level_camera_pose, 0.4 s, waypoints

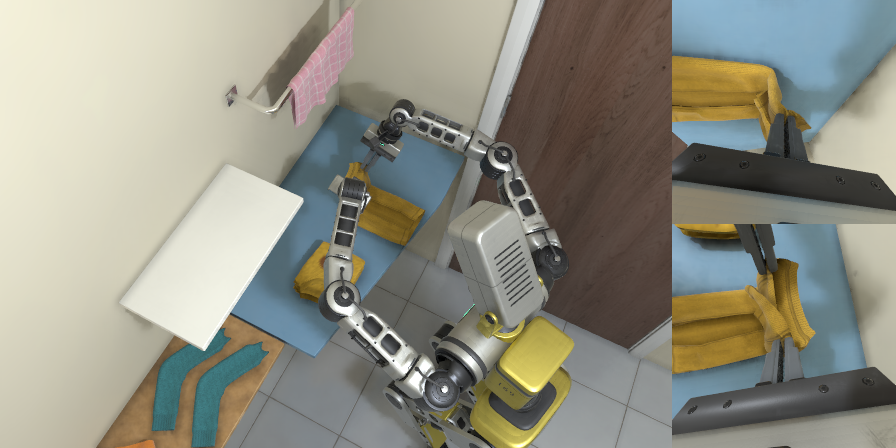R 87 1437 1039, -44 87 -22, -83 -31 46, 5. L 31 1438 938, -4 86 51, -83 -31 46, 3. Base. Camera 1554, 0 86 50, 100 0 0
R522859510456587478417469546005 L508860484496586551417469546003 B500500500

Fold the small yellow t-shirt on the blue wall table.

R523858509453586479418466545007 L509858484493585552418466545001
